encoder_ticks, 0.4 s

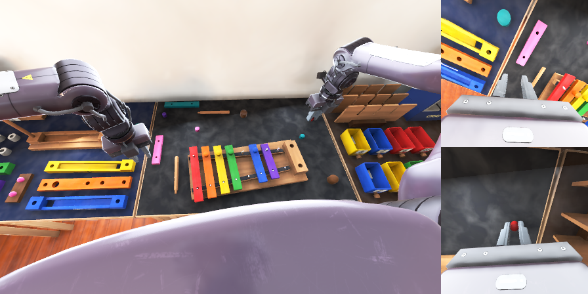R joints 96 58 -123 67 -65 14 -80, 514 -488 781, 0 0 -100, 1 -100 0, 17. L joints 112 45 -121 118 -70 6 -7, 415 188 862, 0 0 -100, 23 -97 0, 30. Torso joints 668. Base. Camera 121 -14 1362, 48 -9 -87, -19 -98 0
3141,2709,648,2806,1306,2203,1136,17,3321,2564,674,3392,1253,2120,1973,30,668,0,0,2048

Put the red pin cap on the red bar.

3229,2751,709,3015,1194,2136,1279,0,3320,2564,674,3391,1253,2120,1972,30,668,0,0,2048
